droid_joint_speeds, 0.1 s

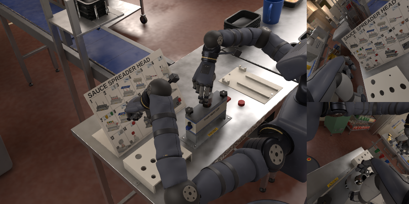R joints 98 19 -71 98 117 -77 -25, 400 63 191, 0 -1 -100, -30 95 -1, 58, tips 15 10 124, 24 84 125, 7 84 125, -10 40 66, -22 39 60. L joints 141 75 -106 113 90 -89 41, 461 364 248, 0 0 -100, -100 -9 0, 29, tips 16 -16 107, 16 -78 108, 6 -43 74, -10 -40 66, -22 -39 60. Torso joints 624. Base. Camera -195 908 1070, 55 -51 -66, -73 -68 -9

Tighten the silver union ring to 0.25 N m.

[-0.16, -0.64, 0.21, -0.92, 0.48, -1.23, -1.85, 0.39, 0.000, 0.000, 0.000, 0.000, 0.000, 0.000, 0.000, 0.000, 0.000, 0.000, 0.000, 0.000, 0.000, 0.000, 0.000, 0.00, 0.00, 0.00, 0.01, 0.00, -0.01, 0.00, 0.69, 0.000, 0.000, 0.000, 0.000, 0.000, 0.000, 0.000, 0.000, 0.000, 0.000, 0.000, 0.000, 0.000, 0.000, 0.000, 0.000, 0.000, 0.000, 0.00]
